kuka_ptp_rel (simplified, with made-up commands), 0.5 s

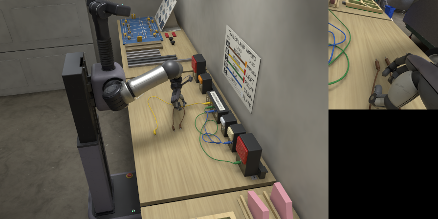R joints 110 -7 53 87 114 101 43, 419 -7 882, 39 -35 -85, -68 -74 -1, 13, tips 14 22 90, 14 57 92, 5 37 62, -9 34 56. Torso joints 736. Base. Camera 112 -1310 1845, 12 80 -59, 98 -18 -4

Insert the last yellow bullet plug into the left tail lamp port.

PTP_REL {A1 1.82, A2 12.09, A3 -0.74, A4 17.90, A5 17.58, A6 -11.50, A7 32.04}
GRIP(13.0)
SET_thumb({thumb_x -0.1, thumb_y 0.1, thumb_z 1.0})
